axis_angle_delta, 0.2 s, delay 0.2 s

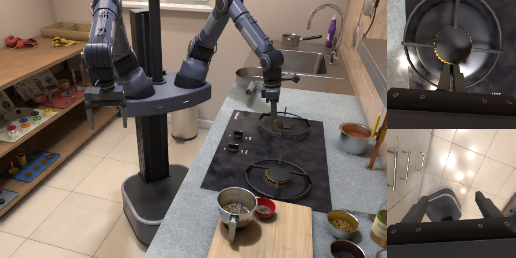R 534 -399 161, 0 0 -100, -35 -93 0, 90. L 571 259 61, 12 12 -99, 71 -71 0, 6. Base. Camera 1443 -592 652, -76 42 -49, 48 88 1

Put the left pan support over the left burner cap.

right position: 0.0 0.0 0.0
left position: 0.0 0.0 -1.1; gripper: 2.6
base: 0.0 0.0 0.0
